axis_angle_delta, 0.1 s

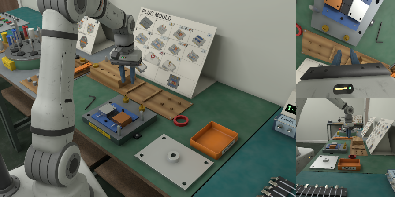R 453 308 113, 0 -1 -100, -68 73 -1, 27. Camera -23 -626 729, 43 71 -56, 84 -54 -4

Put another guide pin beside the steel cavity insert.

position: 1.7 6.6 -0.1; rotation: 0.99 -0.12 0.06 0.4
